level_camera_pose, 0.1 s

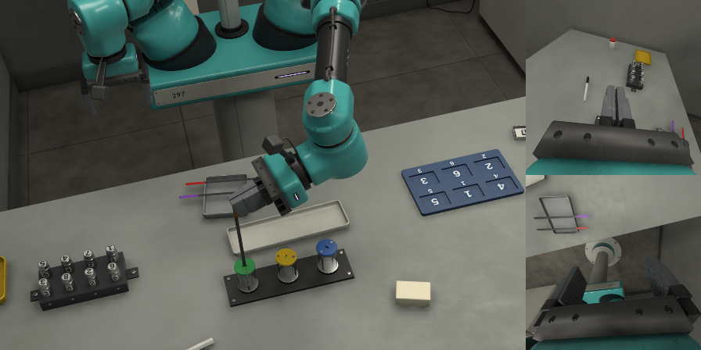R -363 943 1214, 0 100 0, -99 0 -16, 94. L -136 970 945, -90 26 -34, -35 2 94, 1. Camera 1186, -7 69 72, 99 10 0
R409736554500600500401500484094 L466743486410526466465502594001

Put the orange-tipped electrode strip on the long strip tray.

L466737486410527466465501594000
